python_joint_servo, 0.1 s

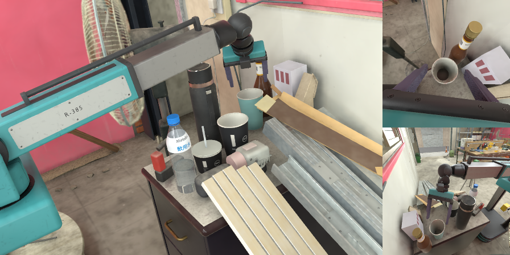R joints 2 96 231 26 -77 122, 884 94 189, 33 42 -85, 82 -57 3, 104. Torso joints 674. Camera 123 -989 718, 38 81 -45, 85 -50 -17
arm.servo_j([0.027, 1.680, 0.231, 0.457, -1.349, 2.121])
arm.gripper.move(0.104)
torso.move(0.674)

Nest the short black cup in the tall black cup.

arm.servo_j([0.052, 1.740, 0.224, 0.426, -1.430, 2.146])
